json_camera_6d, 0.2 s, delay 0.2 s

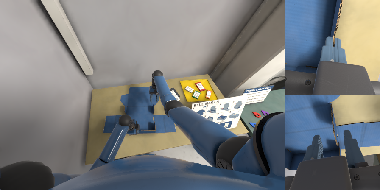R 97 43 917, -6 83 55, 100 3 5, 40. L -46 268 814, 24 53 81, 1 84 -55, 2. Base. Head -6 56. Camera 1759, 0 -56 -83
{"right": {"position": [0.097, 0.043, 0.917], "rotation": [-0.027, -0.557, 0.830, 0.998, 0.031, 0.053], "gripper": 0.040}, "left": {"position": [-0.046, 0.268, 0.814], "rotation": [0.971, -0.142, -0.195, 0.012, 0.836, -0.549], "gripper": 0.002}, "base": [0.000, 0.000, 0.000], "head": [-0.105, 0.977]}

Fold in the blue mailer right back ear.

{"right": {"position": [0.102, 0.038, 0.917], "rotation": [-0.020, -0.528, 0.849, 0.999, 0.027, 0.040], "gripper": 0.040}, "left": {"position": [-0.046, 0.270, 0.813], "rotation": [0.969, -0.143, -0.199, 0.008, 0.832, -0.555], "gripper": 0.000}, "base": [0.000, 0.000, 0.000], "head": [-0.103, 0.977]}
